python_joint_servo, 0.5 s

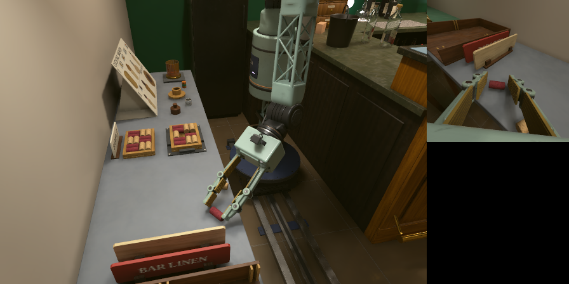R joints -70 68 100 43 -49 -10, 525 874 42, 71 47 -53, 55 -83 0, 60. Torso joints 239. Base. Camera 640 1371 625, -16 -80 -58, -98 20 -1
arm.servo_j([-1.229, 1.183, 1.748, 0.746, -0.852, -0.172])
arm.gripper.move(0.060)
torso.move(0.239)
base.move(0.000, 0.000, 0.000)

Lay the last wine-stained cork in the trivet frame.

arm.servo_j([-1.229, 1.183, 1.749, 0.747, -0.853, -0.171])
arm.gripper.move(0.038)
